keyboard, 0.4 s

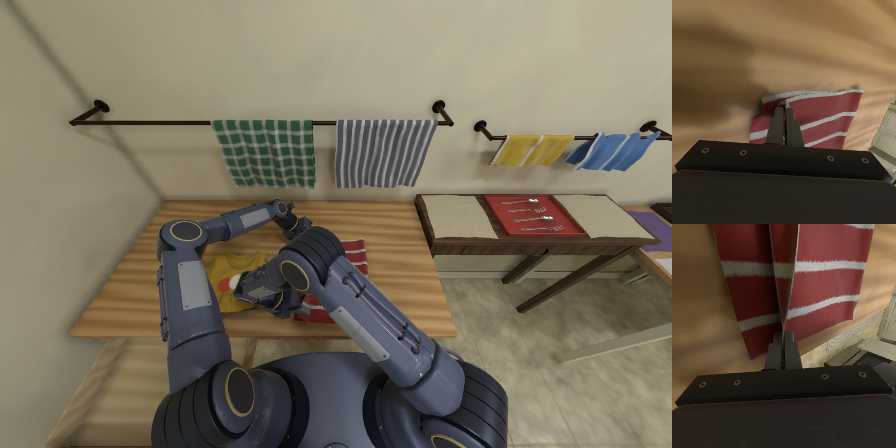R -100 749 269, 59 81 0, 81 -59 0, 2. L -98 749 563, 53 85 5, 85 -53 0, 2. Base. Head 0 49. Camera 1597, 0 75 66, 100 0 0

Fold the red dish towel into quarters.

R> x2 L> r1 z11
